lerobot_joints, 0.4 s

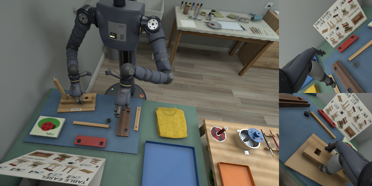R joints 2 35 -25 115 24 -64 15, 454 -195 49, 0 0 -100, 93 36 0, 47, tips 15 17 124, 23 78 125, 5 78 125, -9 41 58, -21 41 52. L joints 44 30 -39 112 28 -98 44, 557 151 242, 0 0 -100, -100 0 0, 96, tips 15 12 123, 23 -106 124, 6 -106 125, -10 -40 66, -21 -39 59. Torso joints 722. Base. Camera 942 306 922, -60 -9 -80, -22 97 6
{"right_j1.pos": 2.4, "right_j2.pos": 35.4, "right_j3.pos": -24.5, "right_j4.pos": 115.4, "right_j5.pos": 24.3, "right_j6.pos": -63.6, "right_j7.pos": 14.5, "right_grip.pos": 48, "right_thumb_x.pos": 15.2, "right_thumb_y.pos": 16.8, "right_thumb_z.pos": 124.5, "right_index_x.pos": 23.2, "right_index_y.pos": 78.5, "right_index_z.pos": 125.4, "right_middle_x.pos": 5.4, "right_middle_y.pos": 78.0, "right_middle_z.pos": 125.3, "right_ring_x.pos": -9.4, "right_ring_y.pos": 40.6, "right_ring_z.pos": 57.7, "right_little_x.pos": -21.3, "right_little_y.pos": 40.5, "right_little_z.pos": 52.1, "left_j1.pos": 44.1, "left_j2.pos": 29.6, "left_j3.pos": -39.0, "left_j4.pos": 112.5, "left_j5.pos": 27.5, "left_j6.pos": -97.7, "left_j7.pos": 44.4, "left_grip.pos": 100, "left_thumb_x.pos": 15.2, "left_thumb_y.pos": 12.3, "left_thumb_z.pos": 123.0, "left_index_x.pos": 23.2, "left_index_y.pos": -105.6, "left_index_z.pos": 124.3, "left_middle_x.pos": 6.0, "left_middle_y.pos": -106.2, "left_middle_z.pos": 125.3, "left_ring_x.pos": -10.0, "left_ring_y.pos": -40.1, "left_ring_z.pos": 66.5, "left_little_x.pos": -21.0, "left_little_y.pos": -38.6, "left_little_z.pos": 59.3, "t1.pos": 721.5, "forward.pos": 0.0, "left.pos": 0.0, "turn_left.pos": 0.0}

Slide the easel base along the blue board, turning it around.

{"right_j1.pos": 5.2, "right_j2.pos": 37.2, "right_j3.pos": -31.8, "right_j4.pos": 117.0, "right_j5.pos": 33.0, "right_j6.pos": -61.5, "right_j7.pos": 2.9, "right_grip.pos": 33, "right_thumb_x.pos": 16.8, "right_thumb_y.pos": 41.0, "right_thumb_z.pos": 118.6, "right_index_x.pos": 22.3, "right_index_y.pos": 64.9, "right_index_z.pos": 123.6, "right_middle_x.pos": 6.5, "right_middle_y.pos": 67.7, "right_middle_z.pos": 123.2, "right_ring_x.pos": -10.0, "right_ring_y.pos": 42.0, "right_ring_z.pos": 56.2, "right_little_x.pos": -21.0, "right_little_y.pos": 40.7, "right_little_z.pos": 51.8, "left_j1.pos": 44.0, "left_j2.pos": 29.6, "left_j3.pos": -38.9, "left_j4.pos": 112.6, "left_j5.pos": 27.6, "left_j6.pos": -97.7, "left_j7.pos": 44.4, "left_grip.pos": 100, "left_thumb_x.pos": 15.1, "left_thumb_y.pos": 12.0, "left_thumb_z.pos": 123.1, "left_index_x.pos": 22.6, "left_index_y.pos": -105.7, "left_index_z.pos": 124.2, "left_middle_x.pos": 5.5, "left_middle_y.pos": -106.2, "left_middle_z.pos": 125.3, "left_ring_x.pos": -10.1, "left_ring_y.pos": -40.5, "left_ring_z.pos": 66.1, "left_little_x.pos": -20.7, "left_little_y.pos": -38.6, "left_little_z.pos": 59.3, "t1.pos": 721.5, "forward.pos": 0.0, "left.pos": 0.0, "turn_left.pos": 0.0}
